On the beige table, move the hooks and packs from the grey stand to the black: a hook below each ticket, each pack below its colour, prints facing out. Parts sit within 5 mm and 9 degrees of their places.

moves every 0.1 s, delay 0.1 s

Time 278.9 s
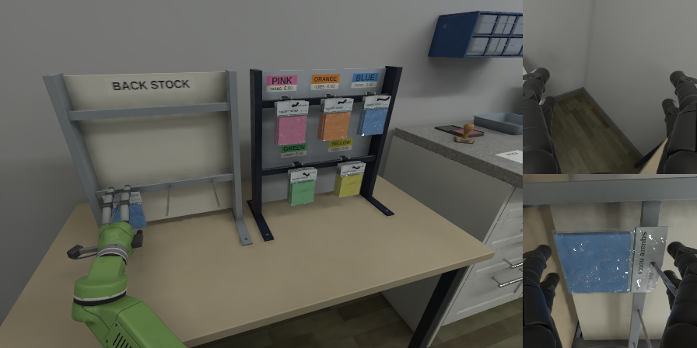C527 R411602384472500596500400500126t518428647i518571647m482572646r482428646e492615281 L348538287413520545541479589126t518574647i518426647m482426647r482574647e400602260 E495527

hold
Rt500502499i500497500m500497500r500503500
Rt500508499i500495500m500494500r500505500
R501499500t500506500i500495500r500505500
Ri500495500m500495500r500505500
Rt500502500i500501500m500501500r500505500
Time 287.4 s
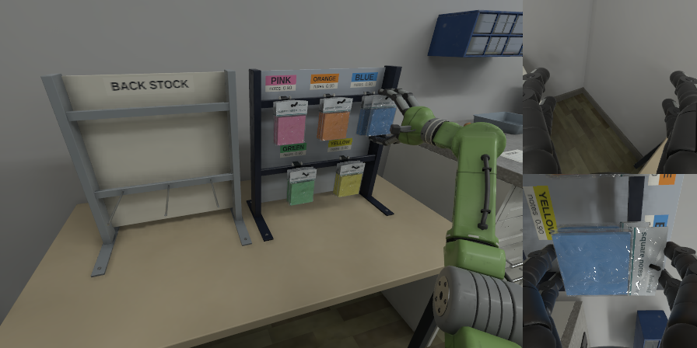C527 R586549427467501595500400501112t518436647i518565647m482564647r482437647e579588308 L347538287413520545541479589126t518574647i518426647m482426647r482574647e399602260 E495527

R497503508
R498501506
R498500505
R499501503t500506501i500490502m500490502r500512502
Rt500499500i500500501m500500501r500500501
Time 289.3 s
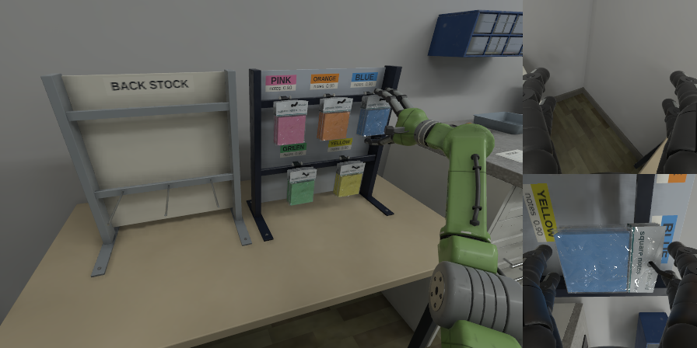C527 R586550427468501595500400501126t518428647i518571647m482572646r482429647e578589308 L347538287413520545541479589126t518574647i518426647m482426647r482574647e399602259 E495527

R511497464
R513498457
R514498453e506515475
R514499454e506512474
R512499458
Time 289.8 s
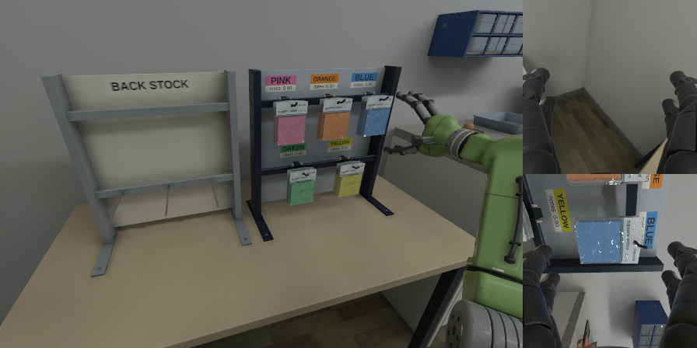C527 R592549407468501595500400501126t518429647i518571647m482572646r482429647e581597298 L347538287413520545541479589126t518574647i518426647m482426647r482574647e399602260 E495527

R509500468
R506500480
R503499490
hold
hold
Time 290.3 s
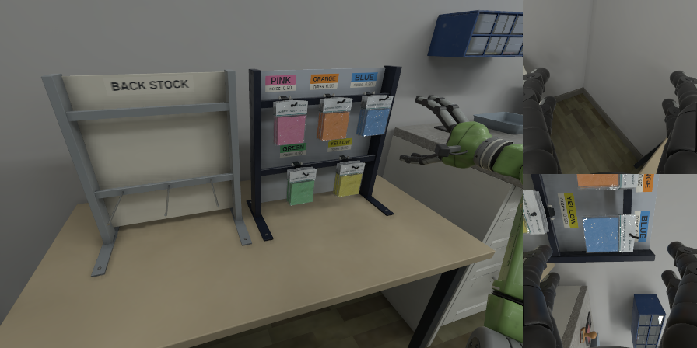C527 R595549395468501595500400501126t518429647i518571647m482572646r482429647e582601290 L347538287413520545541479589126t518574647i518426647m482426647r482574647e399602260 E495527

hold
hold
hold
R501500498
hold
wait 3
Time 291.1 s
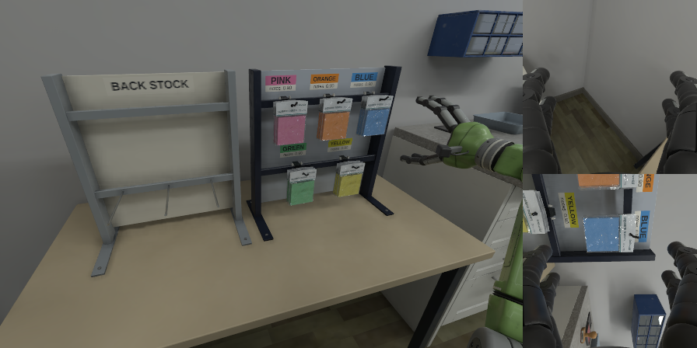C527 R595549395468501595500400501126t518429647i518571647m482572646r482429647e583601290 L347538287413520545541479589126t518574647i518426647m482426647r482574647e399602260 E495527

hold
hold
hold
hold
hold
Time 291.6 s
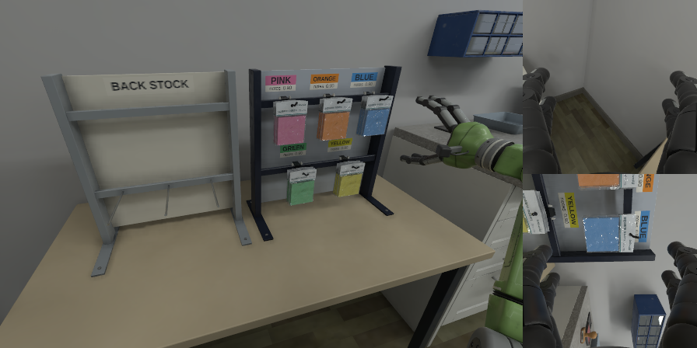C527 R595549395468501595500400501126t518429647i518571647m482572646r482429647e583601290 L347538287413520545541479589126t518574647i518426647m482426647r482574647e399602260 E495527

done
